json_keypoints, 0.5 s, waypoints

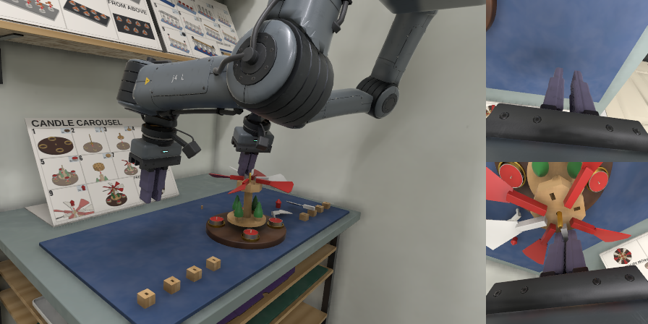R 378 -14 1014, 30 -14 -94, 48 88 3, 7. L 419 254 990, 18 0 -98, 0 100 0, 15. Base. Camera -136 644 1203, 61 -77 -19, -77 -63 7
{"right": {"points": [341.1, 2.8, 1127.5, 371.1, -25.4, 1014.0, 384.0, -2.0, 1014.8]}, "left": {"points": [398.3, 253.6, 1108.0, 419.3, 271.1, 989.9, 419.3, 236.4, 989.8]}, "base": [0.0, 0.0, 0.000]}

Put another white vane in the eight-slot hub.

{"right": {"points": [341.9, 3.2, 1125.9, 359.4, -35.5, 1012.2, 384.8, -9.0, 1013.0]}, "left": {"points": [398.2, 253.5, 1108.0, 419.2, 270.8, 989.9, 419.2, 236.1, 989.9]}, "base": [0.1, 0.0, 0.000]}
